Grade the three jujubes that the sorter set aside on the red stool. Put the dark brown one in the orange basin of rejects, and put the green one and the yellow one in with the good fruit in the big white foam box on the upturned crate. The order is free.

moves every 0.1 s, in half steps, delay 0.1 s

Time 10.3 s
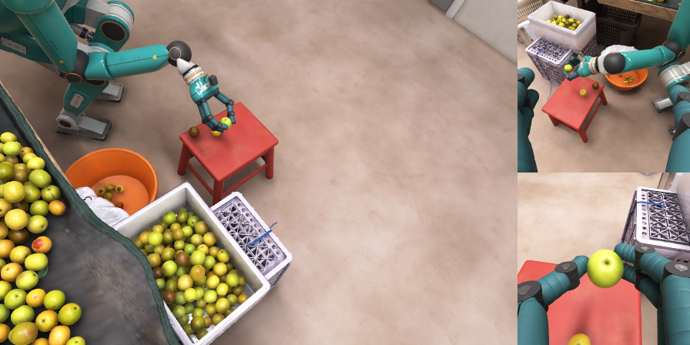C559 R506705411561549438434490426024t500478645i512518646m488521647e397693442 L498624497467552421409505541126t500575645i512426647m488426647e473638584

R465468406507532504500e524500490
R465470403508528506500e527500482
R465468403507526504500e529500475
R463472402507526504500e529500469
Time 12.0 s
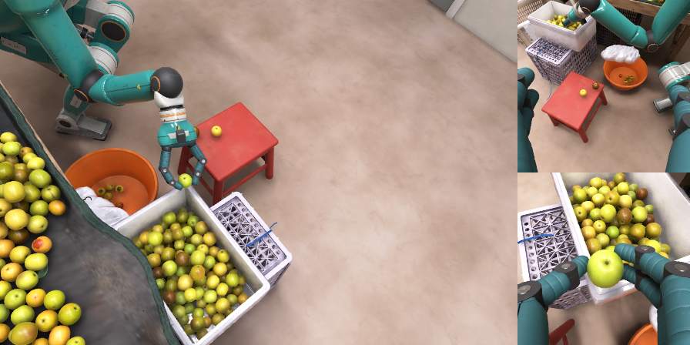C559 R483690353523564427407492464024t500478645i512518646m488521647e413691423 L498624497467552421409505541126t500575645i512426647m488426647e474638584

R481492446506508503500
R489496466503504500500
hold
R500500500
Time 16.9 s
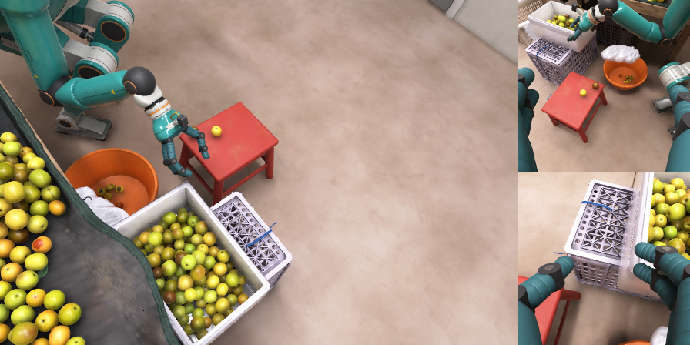C559 R488696373559564451444489418059t500461645i512538647m488538647e390693420 L498624497467552421409505541126t500575645i512426647m488426647e474638584

R503532603500480500500
R503536600500478503500
R504540599500476503500
R505546598499476501500e468496528
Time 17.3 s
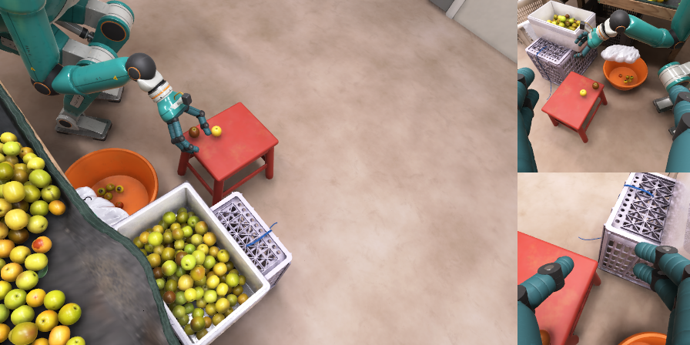C559 R489702396565565461458488410059t500461645i512538647m488538647e383694430 L498624497467552421409505541126t500575645i512426647m488426647e474638584

R506550595499476501500e471494519
R507554593499474501500e476494512
R509558586499472501500
R510558574499470501500
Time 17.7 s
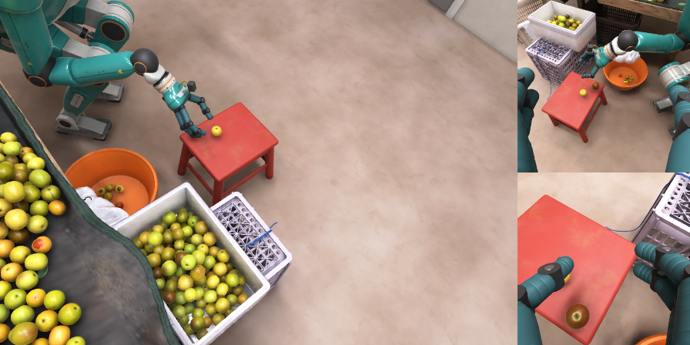C559 R490713417570565472475486404059t500461645i512538647m488538647e377693435 L498624497467552421409505541126t500575645i512426647m488426647e473638584

R509552555499470501500
R509538533499474501500
R507526516500482503500
R504512504500490500500
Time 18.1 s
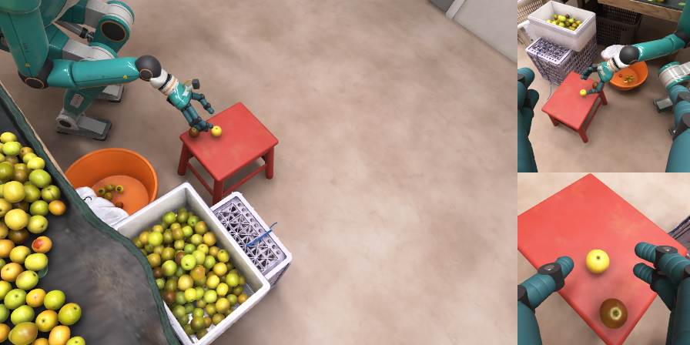C559 R492724430574566486495484401059t500461645i512538647m488538647e375692432 L498624497467552421409505541126t500575645i512426647m488426647e473638584

R503504500500496500500
hold
hold
R509520497t500503500i500497500m500496500
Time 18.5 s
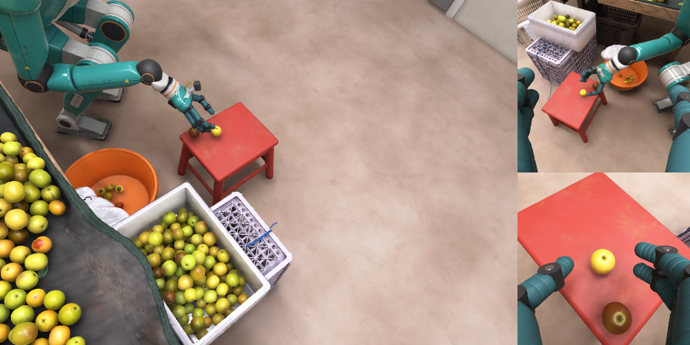C559 R493726431574566489500484401059t500461645i512538647m488538647e376692429 L498624497467552421409505541126t500575645i512426647m488426647e473638584

R518540496t500505500i500495500m500495500
R524548496m500495500e524504493
R524546496t500505500i500495500m500495500
R518540496t500505500i500495500m500495500
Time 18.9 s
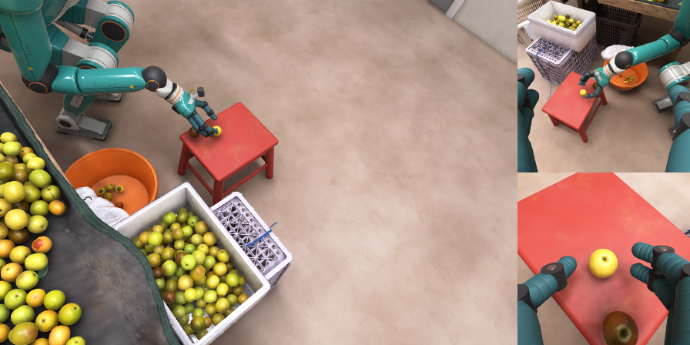C559 R497734430574566489500484401051t500466645i512534647m488533647e380693428 L498624497467552421409505541126t500575645i512426647m488426647e473638584

R513528499t500505500i500495500m500495500
R506514500t500505500i500495500m500494500
Rt500505500i500495500m500494500
Rt500505500i500495500m500494500
